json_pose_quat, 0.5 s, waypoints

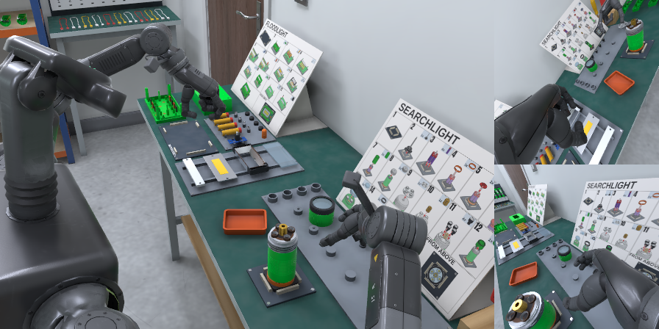R 559 -86 929, -25 63 -74, 94 35 -3, 67, tips 15 6 125, 24 88 125, 6 88 125, -10 40 66, -22 39 60. L 493 349 1006, 0 0 -100, -76 64 0, 16, tips 17 -24 106, 17 -68 107, 6 -44 74, -10 -40 66, -21 -39 59. Base. Camera 33 -611 1533, 44 72 -53, 85 -52 0
{"right": {"position": [0.559, -0.086, 0.929], "rotation": [0.305, -0.536, -0.762, -0.197], "gripper": 0.067, "thumb": [0.015, 0.006, 0.125], "index": [0.024, 0.088, 0.125], "middle": [0.006, 0.088, 0.125], "ring": [-0.010, 0.040, 0.066], "little": [-0.022, 0.039, 0.060]}, "left": {"position": [0.493, 0.349, 1.006], "rotation": [0.000, -0.422, 0.907, -0.001], "gripper": 0.016, "thumb": [0.017, -0.024, 0.106], "index": [0.017, -0.068, 0.107], "middle": [0.006, -0.044, 0.074], "ring": [-0.010, -0.040, 0.066], "little": [-0.021, -0.039, 0.059]}, "base": [0.000, 0.000, 0.000]}

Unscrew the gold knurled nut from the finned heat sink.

{"right": {"position": [0.520, -0.103, 0.933], "rotation": [0.445, -0.468, -0.708, -0.286], "gripper": 0.068, "thumb": [0.015, 0.005, 0.125], "ring": [-0.010, 0.040, 0.067], "little": [-0.021, 0.039, 0.059]}, "left": {"position": [0.490, 0.316, 1.007], "rotation": [-0.001, -0.385, 0.923, -0.001], "gripper": 0.003, "thumb": [0.018, -0.031, 0.105], "index": [0.018, -0.061, 0.105], "ring": [-0.010, -0.041, 0.066]}}
